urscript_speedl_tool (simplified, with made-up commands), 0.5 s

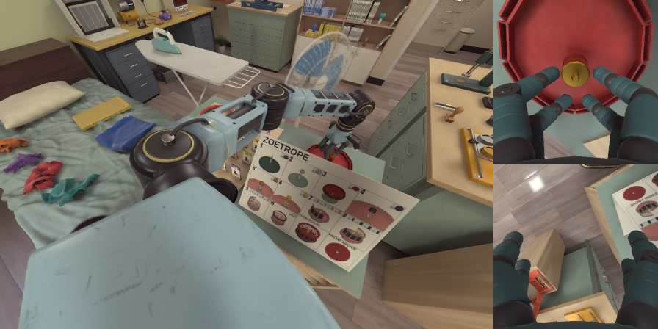R 423 268 -68, 0 100 0, -52 0 85, 112, tips 19 -66 131, 19 66 131, -19 66 131, -19 -66 131. L 339 522 444, 0 100 1, -91 0 -42, 35, tips 19 26 130, 19 -25 131, -19 -12 130, -19 15 130. Base. Head 59 54. Camera 623, 0 81 59, 100 0 0

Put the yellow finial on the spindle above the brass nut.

right: speedl(in_tool([0.000, 0.000, 0.000, 0.00, 0.00, 0.00]), a=5)
right: rq_move(0)
right: set_thumb([0.000, 0.000, 0.000])
right: set_index([0.000, 0.000, 0.000])
right: set_middle([0.000, 0.000, 0.000])
right: set_ring([0.000, 0.000, 0.000])
left: speedl(in_tool([0.000, 0.000, 0.000, 0.00, 0.00, 0.00]), a=5)
left: rq_move(174)
left: set_thumb([-0.001, -0.009, 0.000])
left: set_index([0.000, 0.008, 0.000])
left: set_middle([0.000, -0.009, 0.000])
left: set_ring([0.000, 0.005, 0.001])
set_base([0.000, 0.000, 0.000])
set_head([0.00, 0.00])
